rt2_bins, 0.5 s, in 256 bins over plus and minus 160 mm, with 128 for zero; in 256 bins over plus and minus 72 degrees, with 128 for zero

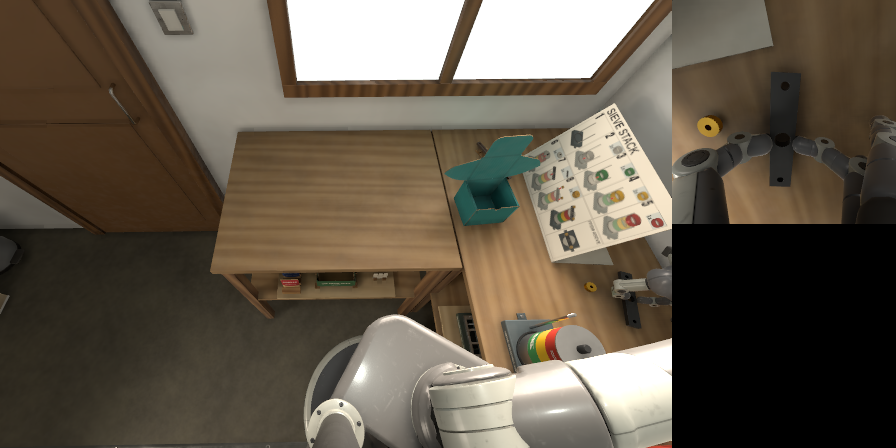R 620 -434 24, -1 0 -100, 24 -97 -1, 24, tips 0 -26 158, 30 114 166, 0 21 160, -30 109 169. Base. Camera -4 190 876, 41 24 -88, 51 -86 0

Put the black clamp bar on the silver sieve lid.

0 128 128 142 128 128 128 240 128 131 127 128 120 132 128 125 127 128 122 132 128 128 128
